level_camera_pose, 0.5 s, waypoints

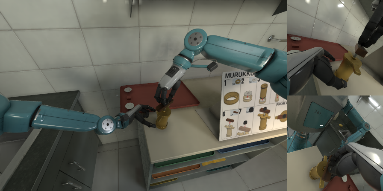R 92 285 310, 0 100 0, -84 1 -54, 17, tips 16 30 124, 24 61 125, 6 62 125. L 46 400 313, 90 42 -6, -7 1 -100, 52, tips 15 -1 124, 15 -93 125, 6 -43 74. Base. Head -10 40. Camera 456, 0 64 77, 100 0 0
R523571327500600500416501446017t500500500i500500500m500500500 L512600328590542494493501400052t500500500i500500500m500500500 B500500500 E500500

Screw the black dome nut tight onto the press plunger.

R523573328501600501462502408002t501516495i498492497m500492497 L512600328590543492491501400052
